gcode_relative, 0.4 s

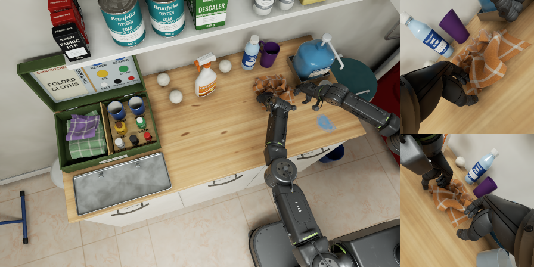R 707 -73 977, 5 2 -100, 95 32 5, 38, tips 12 14 104, 18 65 105, 4 65 105, -10 65 102, -23 66 92. L 740 65 916, 1 0 -100, -99 12 -1, 35, tips 13 -15 105, 18 -63 106, 3 -64 105, -10 -64 102, -23 -66 92. Base. Camera 250 542 2077, 35 -11 -93, -28 -96 1

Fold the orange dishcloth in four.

T1 G91 G1 X-0.4 Y0.1 Z0.2 A0.0 B0.0 C0.0 S37.5
T2 G91 G1 X-0.2 Y0.2 Z-5.9 A0.0 B0.0 C0.0 S35.0
